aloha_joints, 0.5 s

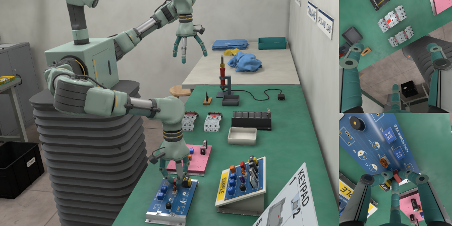R joints 102 56 -120 99 -110 82 77, 488 -358 39, 0 0 -100, -50 87 0, 15, tips 0 -15 146, 14 8 147, -13 7 146. L joints 121 45 -92 110 -107 126 -67, 417 212 311, 0 0 -100, 0 -100 0, 142, tips 0 82 147, 71 -41 147, -71 -41 147. Torso joints 316. Base. Camera 753 -1245 637, -27 89 -37, 96 26 -8
[2.107, 0.779, -1.605, 1.911, -1.865, 2.191, -1.171, 1.00, 0.000, 0.082, 0.147, 0.071, -0.041, 0.147, -0.071, -0.041, 0.147, 1.788, 0.973, -2.100, 1.726, -1.916, 1.428, 1.351, 0.11, 0.000, -0.015, 0.146, 0.014, 0.008, 0.147, -0.013, 0.007, 0.146, 0.316, 0.000, 0.000, 0.000]

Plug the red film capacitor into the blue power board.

[2.107, 0.779, -1.605, 1.912, -1.865, 2.191, -1.171, 1.00, 0.000, 0.082, 0.147, 0.071, -0.041, 0.147, -0.071, -0.041, 0.147, 1.808, 0.976, -2.099, 1.730, -1.911, 1.448, 1.339, 0.15, 0.000, -0.018, 0.146, 0.016, 0.010, 0.147, -0.016, 0.009, 0.146, 0.316, 0.000, 0.000, 0.000]
